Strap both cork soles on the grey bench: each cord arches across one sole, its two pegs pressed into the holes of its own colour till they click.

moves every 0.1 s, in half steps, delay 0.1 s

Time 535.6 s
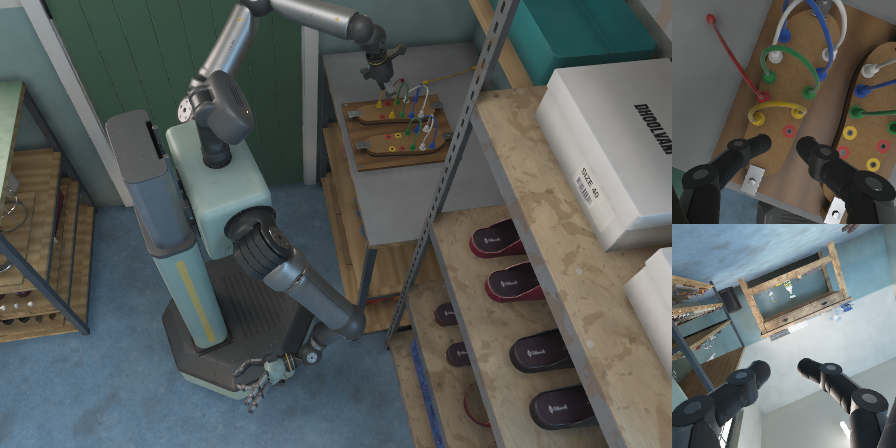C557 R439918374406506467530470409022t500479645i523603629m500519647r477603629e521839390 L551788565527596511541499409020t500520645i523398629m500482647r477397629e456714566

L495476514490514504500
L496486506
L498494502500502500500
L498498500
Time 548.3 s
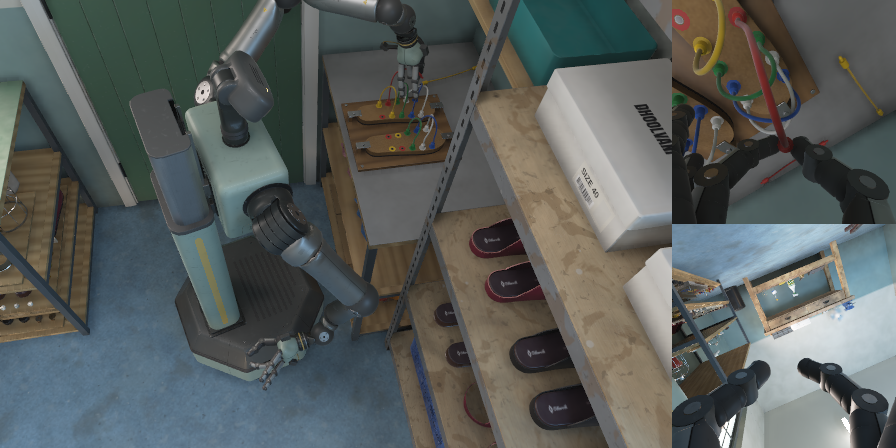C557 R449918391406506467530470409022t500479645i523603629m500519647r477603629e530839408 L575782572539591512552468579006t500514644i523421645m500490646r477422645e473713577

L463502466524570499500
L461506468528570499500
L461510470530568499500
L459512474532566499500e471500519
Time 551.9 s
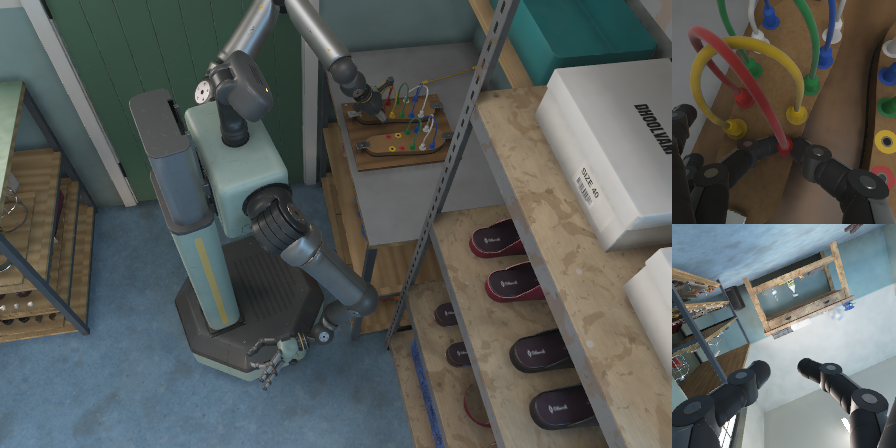C557 R449918391406506467530470409022t500479645i523603629m500519647r477603629e530839408 L551813561547582533541513410005t500513643i523422645m500490646r477422645e472716581

hold
hold
L498510500t500466477m500550456
L498516500t500464475m500551452
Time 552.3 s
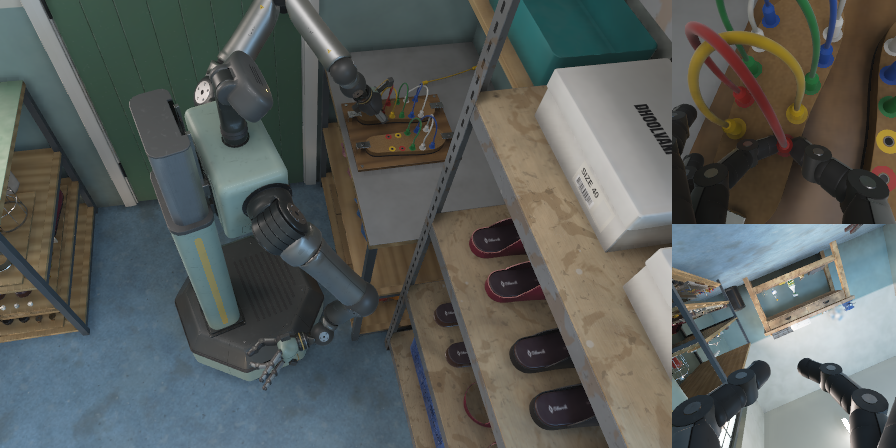C557 R449918391406506467530470409022t500479645i523603629m500519647r477603629e530839408 L551814561548581533541513410005t500513643i523422645m500490646r477422645e472716581

L498520502t500463474m500552450
L498524502498500502500t500464475
L498524502
hold
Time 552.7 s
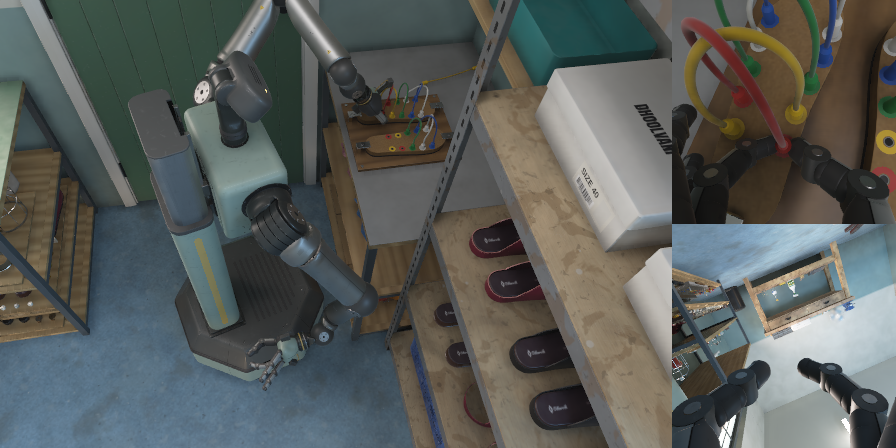C557 R449918391406507467530470409022t500479645i523603629m500519647r477603629e530839408 L551814561548581533541512410005t500512642i523422645m500489646r477422645e473717581

hold
L498512502
L498500502t500472483m500545466
L498498502t500490495m500518492
Lt500500499m500500501
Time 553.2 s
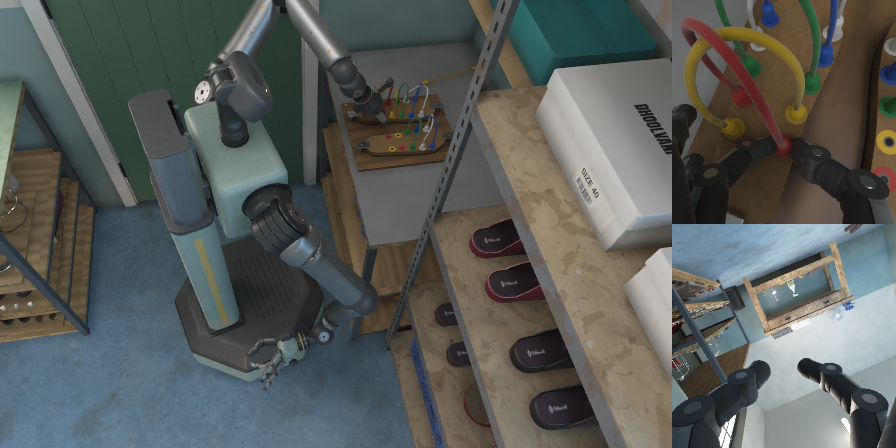C557 R449918391406506467530470409022t500479645i523603629m500519647r477603629e530839408 L551814561547582533541512410005t500512643i523422645m500489646r477422645e472717581

Lt500501500
Lm500500499
Lt500500499m500500499
Lt500501500
hold
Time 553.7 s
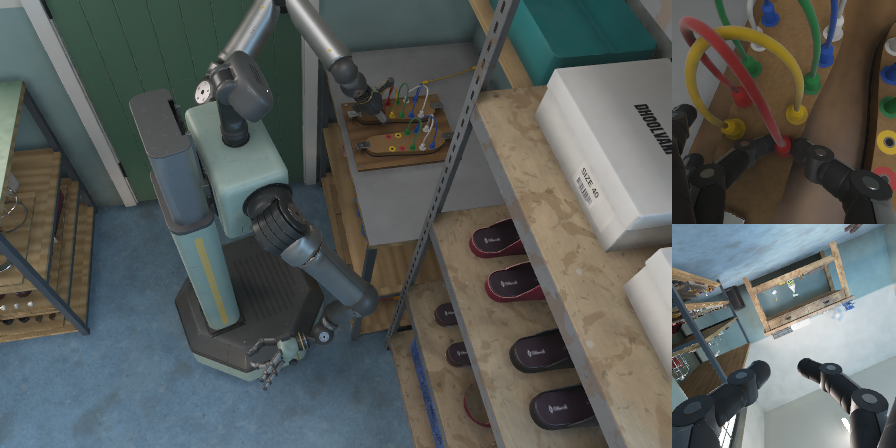C557 R449918391406506467530470409022t500479645i523603629m500519647r477603629e530839407 L551814561547582533541512410011t500514642i523422645m500486647r477422645e472717581

L496498500m500501499
L496488500
L496480502
L496482502
hold
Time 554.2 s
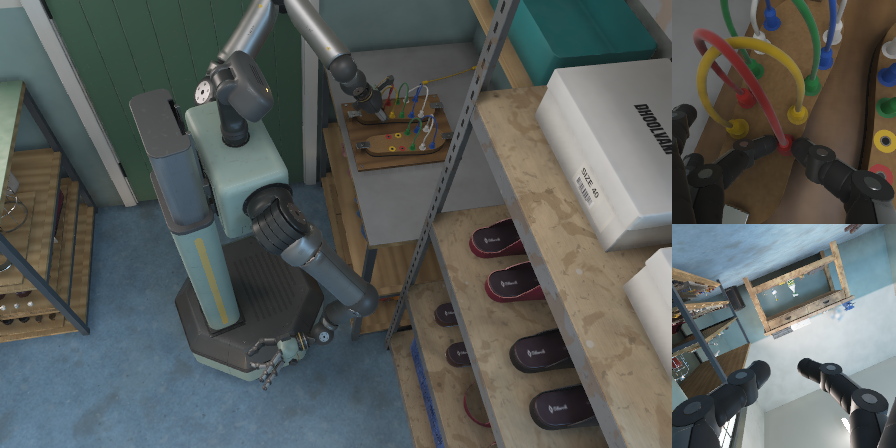C557 R449918391406506467530470409022t500479645i523603629m500519647r477603629e530839407 L551811561547582533541512410011t500515643i523422645m500487646r477422645e471716581

hold
Lt500503502i500475484m500500501r500475484
Lt500504502m500503501
Lt500504502m500504501
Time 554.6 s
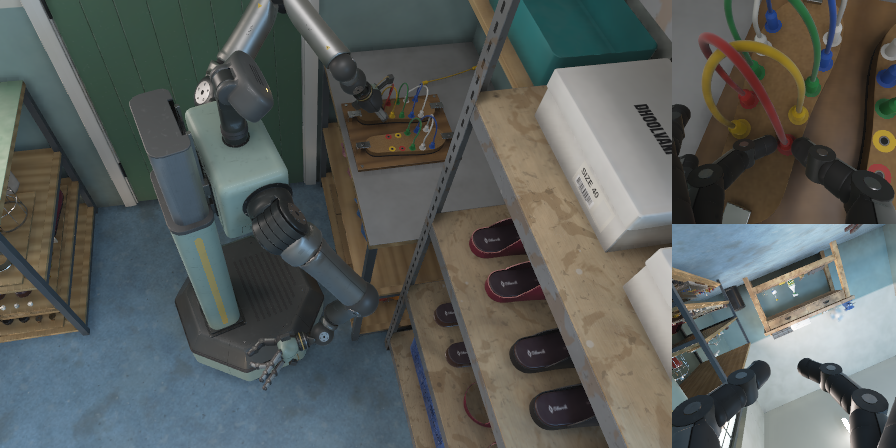C557 R449918391406506467530470409022t500479645i523603629m500519647r477603629e530839407 L551811561547582533541512410012t500517644i523405635m500487647r477405636e470716581

Lm500505500
Lm500506500
Lt500500501m500502499
Lt500488495i500501501m500519490r500501500
